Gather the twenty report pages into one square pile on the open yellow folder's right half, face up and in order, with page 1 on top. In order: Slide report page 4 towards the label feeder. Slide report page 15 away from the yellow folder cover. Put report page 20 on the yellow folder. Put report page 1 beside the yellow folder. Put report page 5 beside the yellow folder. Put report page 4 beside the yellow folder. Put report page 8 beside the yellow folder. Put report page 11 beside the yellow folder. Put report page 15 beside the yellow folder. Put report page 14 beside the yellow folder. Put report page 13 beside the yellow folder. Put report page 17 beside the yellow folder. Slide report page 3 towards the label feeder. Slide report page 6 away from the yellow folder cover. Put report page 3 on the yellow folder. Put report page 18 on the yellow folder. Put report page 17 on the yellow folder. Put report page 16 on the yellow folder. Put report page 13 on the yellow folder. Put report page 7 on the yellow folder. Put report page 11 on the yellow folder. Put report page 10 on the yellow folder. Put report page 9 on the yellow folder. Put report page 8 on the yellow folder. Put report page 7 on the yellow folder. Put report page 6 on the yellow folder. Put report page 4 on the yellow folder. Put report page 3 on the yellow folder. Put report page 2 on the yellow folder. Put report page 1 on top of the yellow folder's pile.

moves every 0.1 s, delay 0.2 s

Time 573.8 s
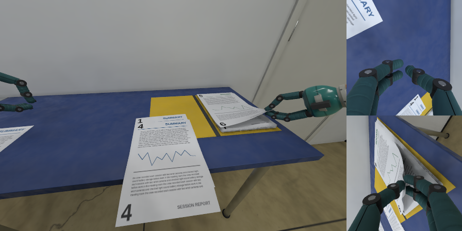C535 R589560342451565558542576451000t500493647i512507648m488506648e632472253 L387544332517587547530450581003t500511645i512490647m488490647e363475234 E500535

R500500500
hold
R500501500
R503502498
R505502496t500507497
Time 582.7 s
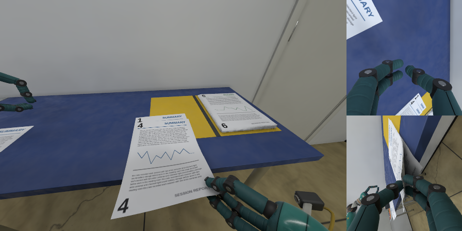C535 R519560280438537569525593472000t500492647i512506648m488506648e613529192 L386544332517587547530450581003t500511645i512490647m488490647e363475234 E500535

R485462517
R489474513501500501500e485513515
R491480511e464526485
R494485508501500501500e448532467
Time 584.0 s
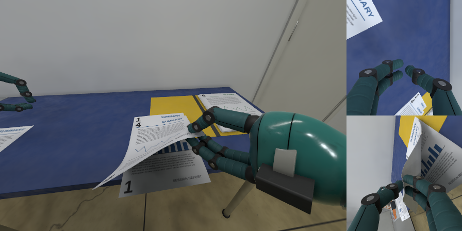C535 R511536290438537569525593472000t500492647i512506648m488506648e597542202 L387544332517587547530450581003t500511645i512490647m488490647e363475234 E500535

R483471524510500509500e503499538
R485465526507500506500e504496552
R486460529504500503500e504489568
R488457531e501483572
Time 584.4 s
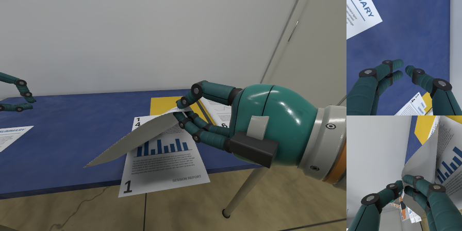C535 R505526299435522573514598484000t500492647i512506648m488506648e598542211 L386544332517587547530450581003t500511645i512490647m488490647e363475234 E500535

R494456531500501501500e498480564
R501455530e498477553
R509457528e505473543
R515458529501500500500e511470536
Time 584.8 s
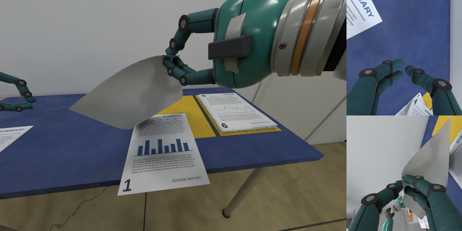C535 R501507312435519574512598486000t500492647i512507648m488506648e598536240 L387544332517587547530450581003t500511645i512490647m488490647e363475234 E500535

R517460531e513469531
R518464533501500501500e513468526
R520474537e515471517
R523485541e521469511
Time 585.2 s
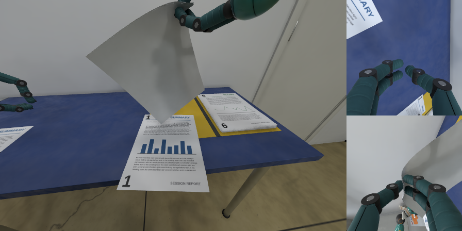C535 R507489325435518574512598486000t500492647i512507648m488506648e602523258 L387544332517587547530450581003t500511645i512490647m488490647e363475234 E500535

R526492544e525464508
R527498545e525460506
R527500546500501500500e522457506
R527500546e518452507
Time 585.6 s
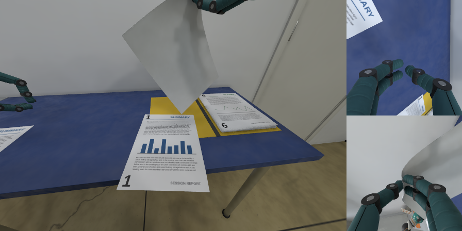C535 R517483344435518574512598487000t500492647i512507648m488506648e611508264 L387544332517587547530450581003t500511645i512490647m488490647e363475234 E500535

R527501545e513448509
R527500543501501500500e508447510
R520500532e502459508
R512499519e499473505
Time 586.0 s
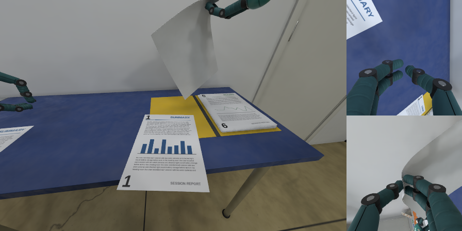C535 R529484364435518574511598487000t500492647i512507648m488506648e619487267 L386544332517587547530450581003t500511645i512490647m488490647e363475234 E500535

R508500512e498481504
R507502511499500500500e498482505
R507500512e496478506
R506500513500501500500e493470507
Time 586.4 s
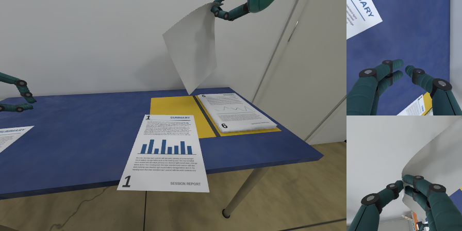C535 R534484373436517575511599487000t500492647i512506648m488506648e619473270 L386545332517587547530450581003t500511645i512490647m488490647e363475234 E500535

R506499513e489460508
R510501517e484458510
R516500524500501500500
R516500526
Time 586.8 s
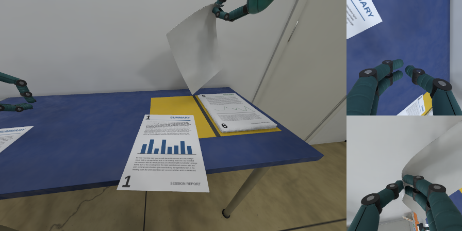C535 R538484379436517575511599487000t500492647i512506648m488506648e616459273 L386544332517587547530450581003t500511645i512490647m488490647e363475234 E500535

R515501523
R508501512
R502501503
hold
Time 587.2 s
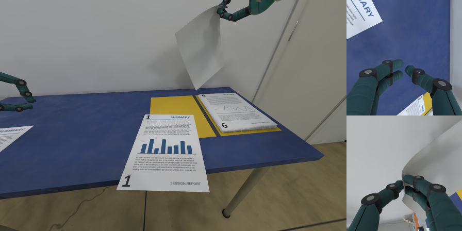C535 R544484389436517575511599487000t500492647i512506648m488506648e607448279 L387544332517587547530450581003t500511645i512490647m488490647e363475234 E500535

hold
hold
hold
hold
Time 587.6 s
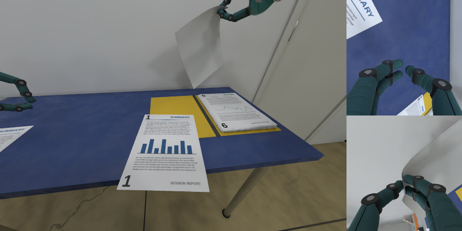C535 R544484389436517575511598487000t500492647i512506648m488506648e606448279 L387544332517587547530450581003t500511645i512490647m488490647e363475234 E500535

hold
hold
hold
hold
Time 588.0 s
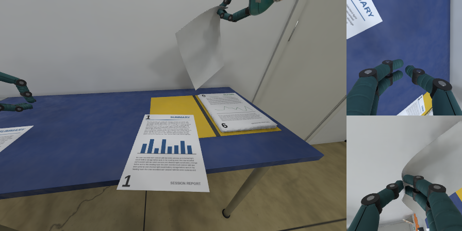C535 R544484389436517575511598487000t500492647i512506648m488506648e606448279 L386544332517587547530450581003t500511645i512490647m488490647e363475234 E500535

hold
hold
hold
hold
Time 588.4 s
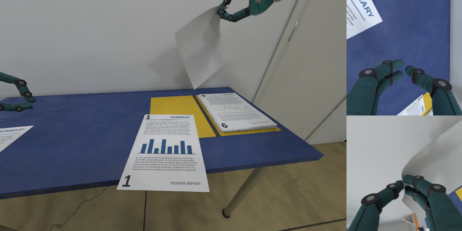C535 R544484389436517575511598487000t500492647i512506648m488506648e606448279 L386544332517587547530450581003t500511645i512490647m488490647e363475234 E500535

hold
hold
hold
hold
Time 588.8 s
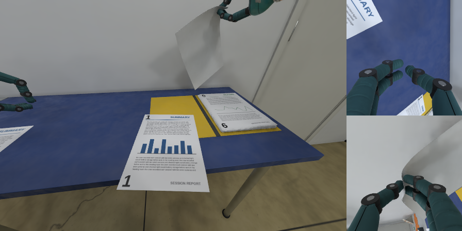C535 R544484389436517575511598487000t500492647i512506648m488506648e606448279 L386544332517587547530450581003t500511645i512490647m488490647e363475234 E500535

R506518491499500499500 L521501508500501500500
R513535482498499499500 L542503517499503501500
R521539477497499498500 L550504520498504501500
R524533473496499496500 L551502520499503501500
R525531470495500495500 L549502519499503501500
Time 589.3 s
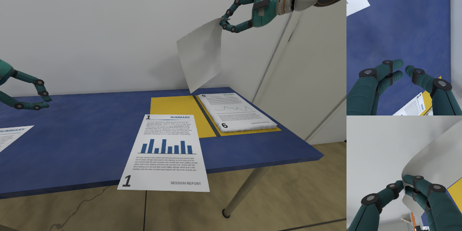C535 R548494384436520574513598484000t500492647i512506648m488506648e610452277 L398545337518587545533451581003t500511645i512490647m488490647e365479239 E500535

R525531470494500495500 L549503518499504501500
R526531471494500495500e514495483 L549504519499503500500
R526530471494500495500 L549504520499503500500
R525530471494499495500 L549503519499503501500
